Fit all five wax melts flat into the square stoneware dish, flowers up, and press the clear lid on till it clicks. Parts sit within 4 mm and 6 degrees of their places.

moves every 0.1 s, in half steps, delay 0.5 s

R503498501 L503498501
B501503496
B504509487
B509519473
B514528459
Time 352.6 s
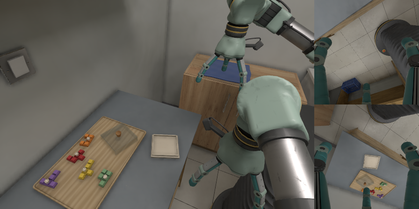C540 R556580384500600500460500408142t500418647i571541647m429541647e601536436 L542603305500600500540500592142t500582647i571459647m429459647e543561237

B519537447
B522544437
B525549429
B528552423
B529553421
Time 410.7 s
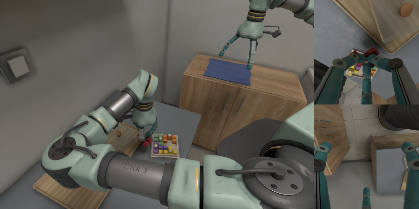C540 R589580428500600500415500447142t500418647i571541647m429541647e657538418 L495635366499600501417499556009t500512647i511494647m488494647e457586307

L511526499500492500500
hold
hold
L500498497501500498500
hold
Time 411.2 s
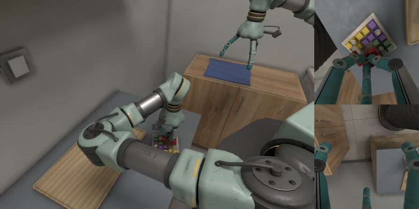C540 R590580428500600500415500447142t500418647i571541647m429541647e657538419 L515641370499600501402499518009t500512647i511494647m488494647e465593322

hold
hold
hold
L500498497
L497498498
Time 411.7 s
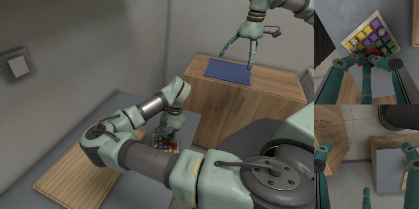C540 R590580428500600500415500447142t500418647i571541647m429541647e657538419 L515643370500600501402499517009t500512647i511494647m488494647e465595321

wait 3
L501504496
L502512494499498502500
L502518494
L502518497
L501518498
L500516497
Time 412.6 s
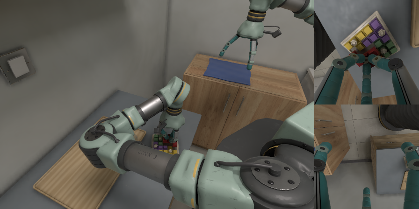C540 R590580428500600500415500447142t500418647i571541647m429541647e657538419 L515643370500600501402500517009t500512647i511494647m488494647e465595321

L500514497
L500512497
L502508497
L502506497
hold
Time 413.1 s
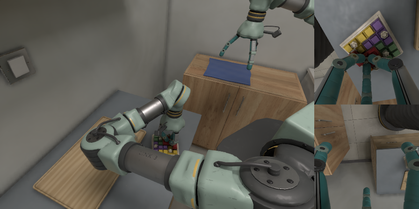C540 R590580428500600500415500447142t500418647i571541647m429541647e657538419 L515647369499600500401499517009t500512647i511494647m488494647e466597321

hold
hold
Lt500496498i495503498m506502497
Lt500499499i498501499m502501499
Lt500501500i501500500m499500500
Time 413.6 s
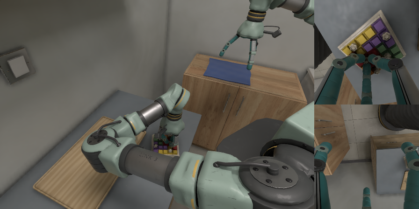C540 R590580428500600500415500447142t500418647i571541647m429541647e657538419 L515650369499600500401499517009t500512647i511494647m488494647e466599320

Lt500502500i502499500m498499500
Lt500503500i503498500m497498500
Lt500504500i504498500m496498500
Li505497500m498498500
Lt500502500i503498500m499499500
L500496497
L500494497
L500490497t500504500i503498500m497498500
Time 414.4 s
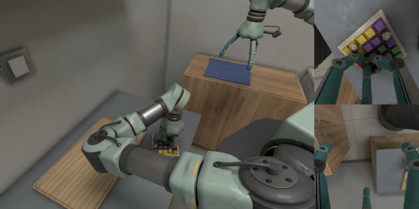C540 R590580428500600500415500447142t500418647i571541647m429541647e657538419 L515650369499600500401499517015t500515647i513493647m485492647e466599320

L500476497t500509500i507496500m493496500
L494458498
L468442503
L437436506
L401452509500498500500
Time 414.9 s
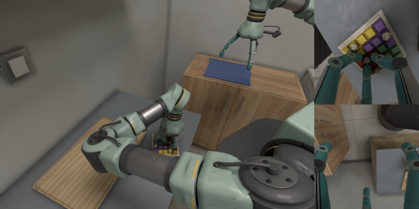C540 R590580428500600500415500447142t500418647i571541647m429541647e657538419 L515650369499600500401499517022t500519647i517490647m483491647e466598320

L381472513
L367490515
L362496517500498500500
L364498516
L367496515500498500500
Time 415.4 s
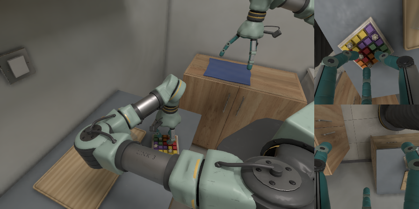C540 R590580428500600500415500447142t500418647i571541647m429541647e657538419 L507639370499600501401499516037t500527647i523487647m477487647e462590317

L373498513500498500500
L386498513
L417504509
L449510506
L479510501
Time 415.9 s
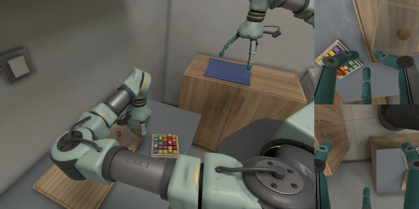C540 R589580428500600500415500447142t500418647i571541647m429541647e657538419 L478638374500600500401500515037t500527647i523487647m477487647e457585307

hold
hold
hold
hold
hold
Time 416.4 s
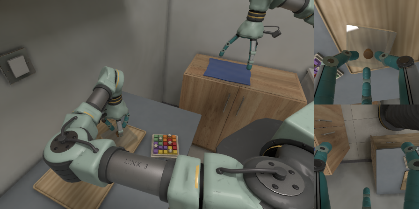C540 R589580428500600500415500447142t500418647i571541647m429541647e657538419 L460640376500600500401500514037t500527647i523487647m477487647e456583306

hold
L503498500
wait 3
L500514497
L497530498
L495534496
L497526498
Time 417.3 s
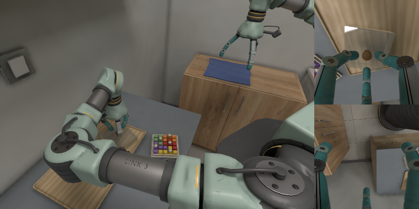C540 R590580428500600500415500447142t500418647i571541647m429541647e657538419 L460640377500600500401500514037t500527647i523487647m477487647e456583306

L500514497
L501506498
L501500498
hold
Lt500495500i496502500m504502500
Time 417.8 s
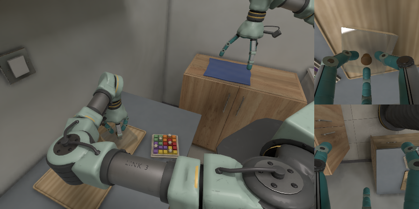C540 R589580428500600500415500447142t500418647i571541647m429541647e657538419 L460645376500600500401500514037t500527647i523487647m477487647e456586306

Li495503500m505503500
Lt500494500i495503500
Lt500495500i495503500m505503500
Lt500495500i495503500m505503500
Lt500495500i495503500m505503500
Lt500495500i499500500m501500500
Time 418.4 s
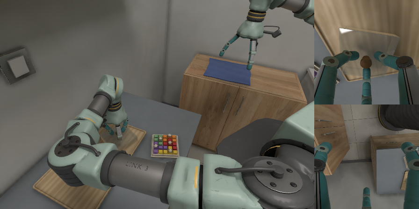C540 R590580428500600500415500447142t500418647i571541647m429541647e657538419 L460647376500600500401500514031t500523647i520488647m480488647e457587306

L501498498t500497499i495502498m505502498
Lt500493496i489506494m511506494
Lt500489494i483510490m517510490
Lt500488493i482510489m518511489
L501490498t500488494i483509490m517510490
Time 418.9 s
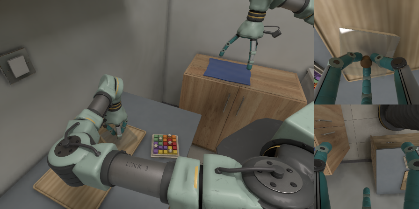C540 R590580428500600500415500447142t500418647i571541647m429541647e657538419 L460647376500600500401500514020t500517647i516491648m483491648e457587306

L501482498i483509491m517509491
L501470498
L502462497
L502460497
L502464497
L501476498
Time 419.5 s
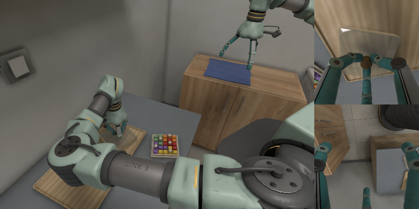C540 R589580428500600500415500447142t500418647i571541647m429541647e657538419 L460646376500600500401500514017t500515646i514492646m485492646e456586306

hold
L501494498
hold
hold
L515484497500506500500
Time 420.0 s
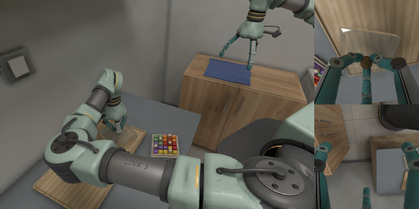C540 R590580428500600500415500447142t500418647i571541647m429541647e657538419 L460639376500600500401500514017t500515646i514492646m485492646e456582306

L532474495500512500500
L569472490500528500500
L601482485500544500500
L629492481500556500500
L640496480500562500500
L644498478498562499500
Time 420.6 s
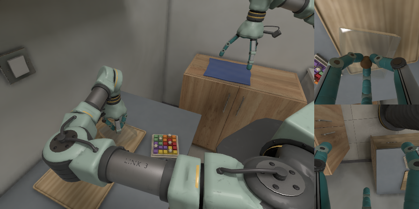C540 R589580428500600500415500447142t500418647i571541647m429541647e657538419 L461638376500600500401500516017t500515646i514492646m485492646e456581306

L641498478498562499500
L634500478498558499500e524516554
L619504481498552499500e527516556
L585516485500538497500
L550524491500522497500
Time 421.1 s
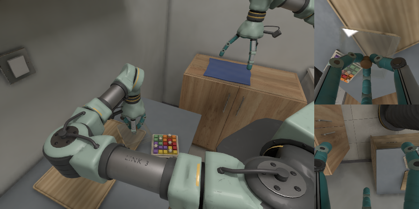C540 R590579428500600500415500447142t500418647i571541647m429541647e657538419 L484635373499600500413499549017t500515646i514492646m485492646e457581309

L521520493
L507510498
L501500498
hold
hold
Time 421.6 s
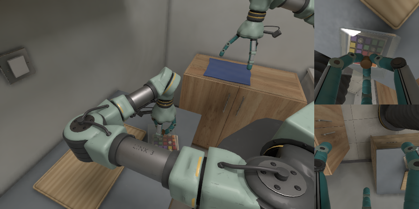C540 R590580428500600500415500447142t500418647i571541647m429541647e657538419 L509637370500600500438500578017t500515646i514492646m485492646e461584319

L501500498
L500504500502502501500
L500508500
L500510500
L500512497
L500512497
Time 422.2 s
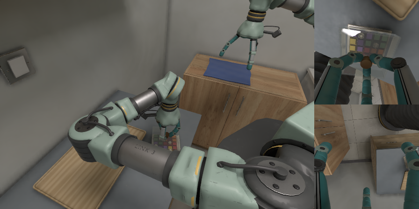C540 R590580428500600500415500447142t500418647i571541647m429541647e657538419 L511639369501600499439501579017t500515646i514492646m485492646e462585319

L500512497
L501512498i483508491
L501512498
L501512498
L500510497
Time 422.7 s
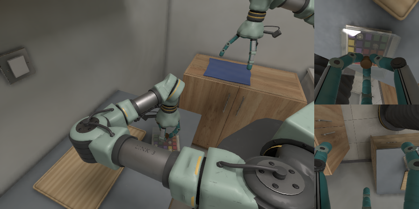C540 R590580428500600500415500447142t500418647i571541647m429541647e657538419 L511642370500600500440500580017t500515646i514492646m485492646e462587319

L500510497
L500510497
L501510498
L501510498
L501512498
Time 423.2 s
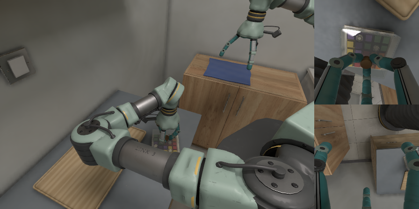C540 R590580428500600500415500447142t500418647i571541647m429541647e657538419 L511645370500600500440500580016t500515646i514492646m485492646e462588319

L501512498
hold
hold
L501504498
L501498498
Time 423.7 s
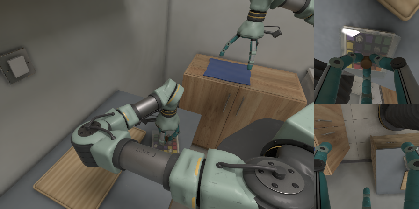C540 R590579428500600500415500447142t500418647i571541647m429541647e657538419 L510646370500600500440500580016t500516646i514492646m485492646e462589319

L501494498
L501492498
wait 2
L501494498t500491496i487505494m513506494
L501496498t500497499i495502498m505502498
L500494497t500501500i501500500m499500500
L500490497
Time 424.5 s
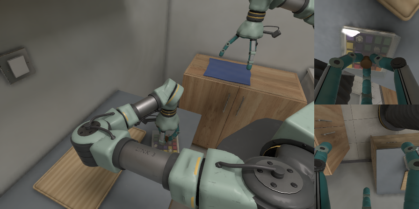C540 R589580428500600500415500447142t500418647i571541647m429541647e657538419 L510646370500600500440500580016t500516646i514492646m485492646e462589319

L500476497t500501500i501500500m499500500
L501458496t500502499i502499499m499499499
L500436490t500508499i506496499m495496499
L500420477t500516500i513492500m488492500
L498410458m489493500
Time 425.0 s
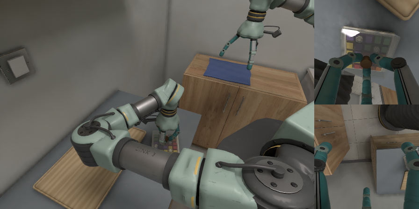C540 R590579428500600500415500447142t500418647i571541647m429541647e657538418 L511646370500600500440500580020t500517647i516491647m483491647e462589319

L495408438
L495420425
L495436422
L496456436
L496470456
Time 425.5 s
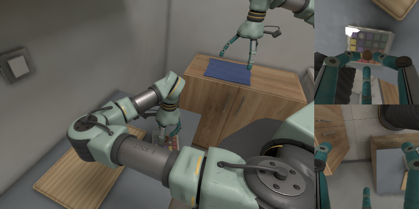C540 R590580428500600500415500447142t500418647i571541647m429541647e657538419 L510635368500600500440500580041t500529646i525486646m475486647e460581318

L500484477
L500492490
hold
hold
hold
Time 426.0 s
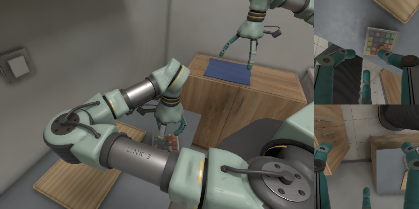C540 R590579428500600500415500447142t500418647i571541647m429541647e657538419 L509620354500600501440499580052t500534646i530483647m471483646e456573309

hold
hold
hold
hold
hold
